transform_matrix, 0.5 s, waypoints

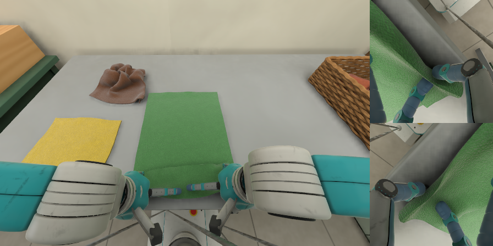R 214 -106 15, 14 5 -99, 99 3 14, 22, tips 0 -19 120, 94 0 110, 0 16 120, -93 0 112. L 200 108 13, 15 -4 -99, -99 -4 -15, 3, tips 0 11 117, 92 0 113, 0 -6 114, -91 0 112. Base. Head 0 54. Camera 148 0 395, 58 0 -81, 0 -100 0
right matrix: -0.038 0.989 0.140 0.214 0.998 0.031 0.049 -0.106 0.044 0.142 -0.989 0.015; gripper: 0.022; thumb: 0.000 -0.019 0.120; index: 0.094 0.000 0.110; middle: 0.000 0.016 0.120; ring: -0.093 0.000 0.112
left matrix: 0.032 -0.988 0.150 0.200 -0.999 -0.038 -0.038 0.108 0.043 -0.149 -0.988 0.013; gripper: 0.003; thumb: 0.000 0.011 0.117; index: 0.092 0.000 0.113; middle: 0.000 -0.006 0.114; ring: -0.091 0.000 0.112
base: 0.000 0.000 0.000
head: -0.001 0.950

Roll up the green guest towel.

right matrix: -0.039 0.985 0.165 0.211 0.998 0.031 0.050 -0.106 0.044 0.167 -0.985 0.013; gripper: 0.000; thumb: 0.000 0.002 0.110; index: 0.084 0.000 0.118; middle: 0.000 -0.012 0.104; ring: -0.085 0.000 0.117
left matrix: 0.031 -0.984 0.173 0.196 -0.999 -0.038 -0.038 0.107 0.044 -0.171 -0.984 0.013; gripper: 0.001; thumb: 0.000 -0.003 0.112; index: 0.085 0.000 0.117; middle: 0.000 0.011 0.106; ring: -0.081 0.000 0.119
